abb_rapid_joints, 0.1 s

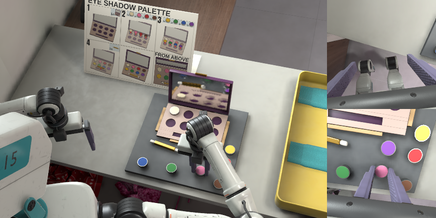R joints -39 70 55 125 -95 110 -135, 276 -463 32, 0 0 -100, -43 -90 0, 32. L joints 104 2 -81 90 -76 99 -89, 367 -66 137, 0 0 -100, 0 -100 0, 128. Torso joints 264. Base. Camera -409 -333 1404, 57 -3 -82, -14 -99 -7
T_ROB_R: MoveAbsJ [-39.4,70.3,54.5,125.2,-95.3,109.6,-134.8], vmax, fine, tool0;
T_ROB_R: g_MoveTo 32.3;
T_ROB_L: MoveAbsJ [103.7,1.5,-81.3,90.1,-76.1,98.8,-89.3], vmax, fine, tool0;
T_ROB_L: g_MoveTo 128.0;
Set_torso [264.1];
Set_base [0.0,0.0,0.0];

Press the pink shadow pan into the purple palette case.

T_ROB_R: MoveAbsJ [-40.3,71.8,57.9,124.9,-92.7,110.9,-134.1], vmax, fine, tool0;
T_ROB_R: g_MoveTo 0.0;
T_ROB_L: MoveAbsJ [103.7,1.6,-81.3,90.1,-76.1,98.8,-89.3], vmax, fine, tool0;
Set_base [0.1,0.0,0.0];
